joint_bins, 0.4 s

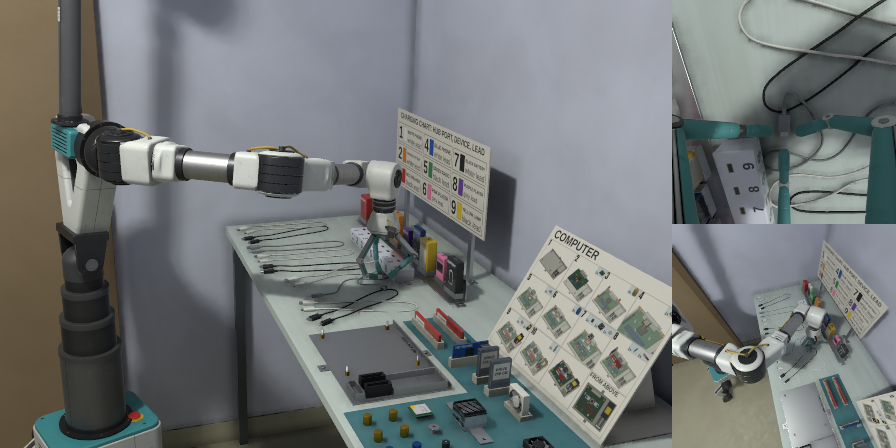R joints 96 58 -103 85 91 -78 -98, 634 -454 6, 0 0 -100, -57 82 0, 32, tips 0 -22 168, 19 11 167, -19 11 168. Torso joints 290. Base. Camera -619 -1906 796, 57 76 -31, 80 -60 1

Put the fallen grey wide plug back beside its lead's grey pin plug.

122 126 128 125 126 134 127 47 128 128 128 128 128 128 128 128 128 128 128 128 128
